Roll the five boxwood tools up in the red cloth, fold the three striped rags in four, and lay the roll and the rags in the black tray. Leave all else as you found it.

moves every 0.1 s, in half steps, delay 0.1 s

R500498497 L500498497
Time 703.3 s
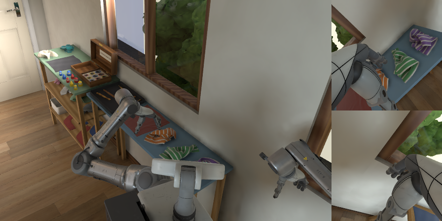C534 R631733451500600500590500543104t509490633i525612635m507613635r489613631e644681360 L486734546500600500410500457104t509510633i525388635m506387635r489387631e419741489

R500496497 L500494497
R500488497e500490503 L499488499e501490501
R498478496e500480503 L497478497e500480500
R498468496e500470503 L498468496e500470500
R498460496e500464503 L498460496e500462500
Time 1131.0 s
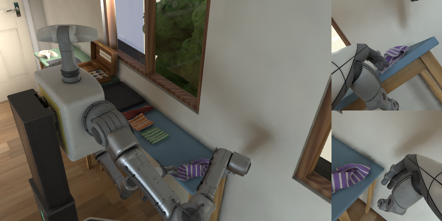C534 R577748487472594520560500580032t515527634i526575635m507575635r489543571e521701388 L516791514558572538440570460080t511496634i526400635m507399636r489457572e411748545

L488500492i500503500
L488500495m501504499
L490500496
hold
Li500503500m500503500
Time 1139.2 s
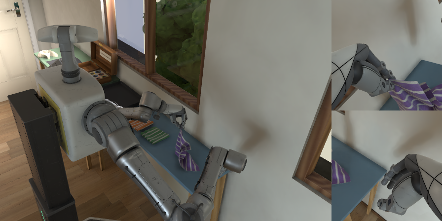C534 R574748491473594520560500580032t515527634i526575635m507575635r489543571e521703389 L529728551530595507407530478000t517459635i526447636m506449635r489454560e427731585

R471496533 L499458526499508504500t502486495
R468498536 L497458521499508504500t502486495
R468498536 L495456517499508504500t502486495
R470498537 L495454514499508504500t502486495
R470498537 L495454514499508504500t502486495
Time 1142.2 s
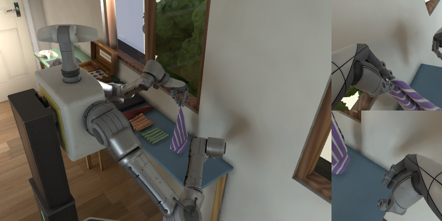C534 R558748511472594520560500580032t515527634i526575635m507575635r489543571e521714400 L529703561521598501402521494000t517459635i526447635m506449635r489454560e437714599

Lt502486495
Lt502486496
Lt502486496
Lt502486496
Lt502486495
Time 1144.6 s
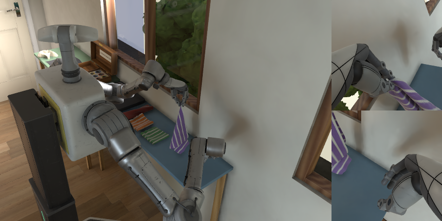C534 R558748511472594520560500580032t515527634i526575635m507575635r489543571e521714400 L529703561521598501402521494000t517459635i526447635m506449635r489454560e437714599

R499492513503502503500 L496498502500508500500t502486495
R500488518504504504500 L496498502500510500500t502486495
R499486526505504507500 L496498502499514499500t502486495
R499484528508506509500 L497498500499518499500t502486495
R501484533508506509500 L497498500500522500500t502486495
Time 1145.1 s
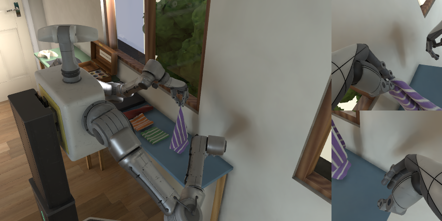C534 R559746515470592524562500579032t515527634i526575635m507575635r489543571e522715403 L529703561521598500402521502000t517459635i526447635m506449635r489454560e436714601

R501482535509506508500 L496498502500524500500t502486495
R498484538510506509500 L497498503500526500500t502486495
R497484537510506509500 L497498503499528499500t502486496
R495486536508506509500 L496498502499530499500t502486496
R496488534506506508500 L497496500500532500500t502486496
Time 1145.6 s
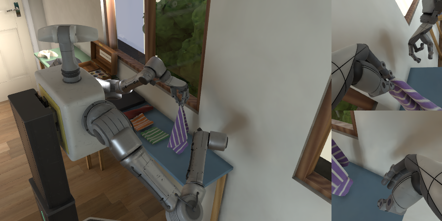C534 R559742524463587533566500575032t515527634i526575635m507575635r489543571e524718410 L529703561521598495405521524000t517459635i526447635m506449635r489454560e433711606

R494490534507506507500 L497496500500532500500t502486495
R492492533507504507500 L497498500499532501500t502486495
R489494533507504507500 L496498502497530500500t502486495
R489494536507506507500 L497498503499530499500t502486495
R487494539509506508500 L499498501500530500500t502486495
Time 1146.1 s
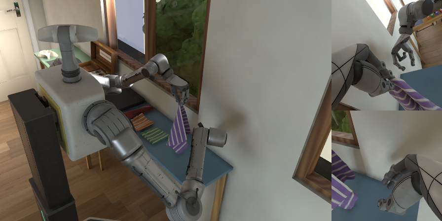C534 R557740534458582540569500572032t515527634i526575635m507575635r489543571e524722417 L528703561518598489416521549000t517459635i526447635m506449635r489454560e432706611

R485494541509504508500 L499498501500528500500t502486495
R485496541507504507500 L499498501500524500500t502486496
R485496541507504507500 L497498500500522500500t502486496
R484496539507504507500 L496498502500520500500t502486496
R485496535507504504500 L497498500499516499500t501486495
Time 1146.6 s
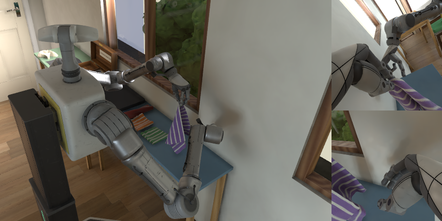C534 R554739544454576547572500569032t515527634i526575635m507575635r489543571e522726426 L529703561515598486430521568000t517459635i526447636m506449635r489454560e433701613

R488496529506504502500 L497498500500512500500t501486495
R489496525504504504500 L496498499500508500500t501486495
R491496519504502504500 L497498500t501486495
R492498515 Lt501486495
Lt501486495
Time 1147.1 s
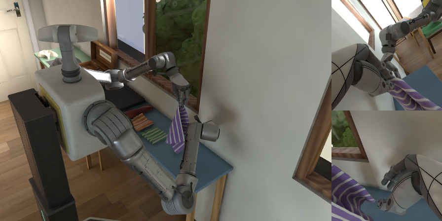C534 R551738552453571552574500567032t515527634i526575635m507575635r489543571e520730432 L528703561514598484437521575000t517459635i526447635m506449635r489454560e434700613

Lt501486495
R497498500 Lt501486495
Lt501486496
Lt501486496
Lt502486496
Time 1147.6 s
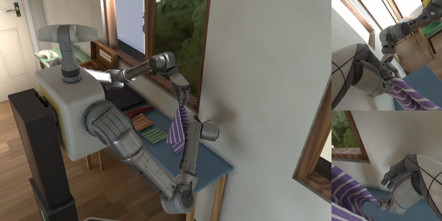C534 R551738553453571552574500567032t515527634i526575635m507575635r489543571e520730433 L528703561514598484437521575000t517459635i526447635m506449635r489454560e434700613

Lt501486495
Lt501486495
Lt501486495
Lt501486495
Lt501486495
Lt501486495
Lt501486495
Lt501486495
Lt501486496
R496500502 Lt501486496
R493506507 Lt501486495
R487514515 Lt501486495
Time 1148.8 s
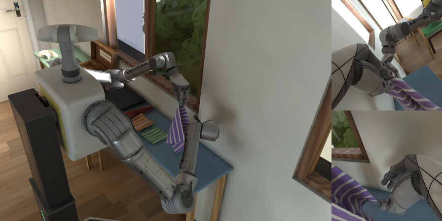C534 R551738553453571552574500567032t515527634i526575635m507575635r489543571e520730433 L528703561514598484437521575000t517459635i526447636m506449635r489454560e434700613

R480520525 Lt501486495
R479526530 Lt501486495
R479526530 Lt501486495
R480524525 Lt501486495
R483522519 Lt501486496
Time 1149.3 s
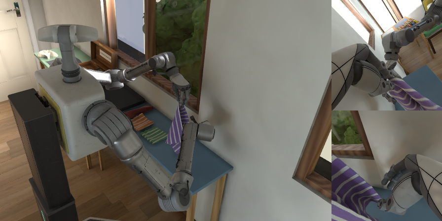C534 R547744560452571552574500567032t515527634i526575635m507575635r489543571e516733438 L528703561514598484437521575000t517459635i526447635m506449635r489454560e434700613

R484518515 Lt501486496
R484518515 Lt501486495
R485516514 Lt501486495
R488514511 Lt501486495
R489512509 Lt501486495
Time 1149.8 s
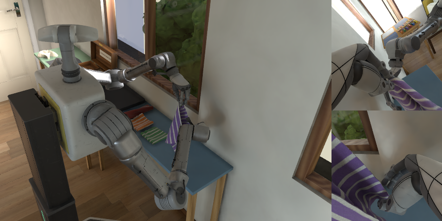C534 R543749564452571552574500567032t515527634i526575635m507575635r489543571e513736442 L528703561514598484437521575000t517459635i526447636m506449635r489454560e434700613

R492508506 Lt501486495
R495504503 Lt501486495
Lt501486496
Lt501486496
Lt501486495
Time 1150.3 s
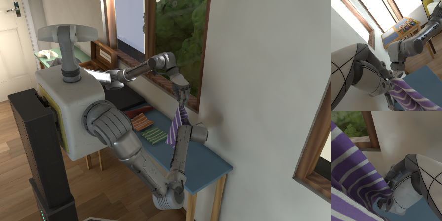C534 R542752566453571552574500567032t515527634i526575635m507575635r489543571e511737443 L528703561514598484437521575000t517459635i526447635m506449635r489454560e434700613

Lt501486495
Lt501486495
Lt501486495
Lt501486495
R499498499 Lt501486495
Lt501486495
Lt501486496
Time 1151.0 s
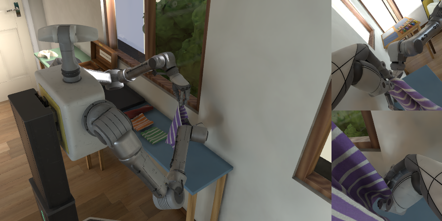C534 R542752566453571552574500567032t515527634i526575635m507575635r489543571e511737443 L528703561514598484437521575000t517459635i526447635m506449635r489454560e434700613

Lt501486496
Rt500501500i500499500m500499500 Lt501486496
Rt501505500i500496500m500495500 Lt501486495
Ri500495500 Lt501486495
Rt501505500i500495500m500494500 Lt501486495
Rt501504500i500495500m500494500 Lt501486495
Rt501504500i500495500m500494500 Lt501486495
